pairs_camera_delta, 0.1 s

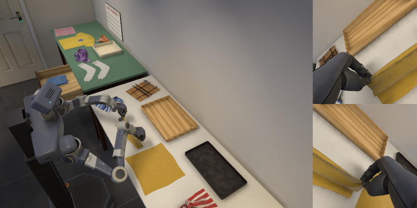R -127 248 1626, 0 75 66, 83 -37 42, 0, tips 11 49 120, 18 55 125, 4 58 126, -13 49 122, -28 51 109. L -270 93 1801, 0 75 66, -87 32 -37, 0, tips 15 -41 125, 22 -52 126, 6 -51 126, -12 -47 121, -28 -49 109. Base. Camera 2159, 0 -75 -66

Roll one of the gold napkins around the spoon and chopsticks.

R: position x=-1 y=-6 z=-5 thumb thumb_x=+8 thumb_y=+23 thumb_z=-12 index index_x=+2 index_y=-19 index_z=-9 middle middle_x=+1 middle_y=-12 middle_z=-6 ring ring_x=+0 ring_y=+1 ring_z=+0 little little_x=+0 little_y=+1 little_z=+0 | L: position x=-2 y=-6 z=-6 rotation rx=+0.0 ry=+0.0 rz=+0.1 thumb thumb_x=+5 thumb_y=-37 thumb_z=-20 index index_x=-4 index_y=+22 index_z=-10 middle middle_x=-1 middle_y=+11 middle_z=-6 ring ring_x=+0 ring_y=+0 ring_z=+0 little little_x=+0 little_y=+0 little_z=+0 | base forward=+0 left=+0 turn_left=+0.0
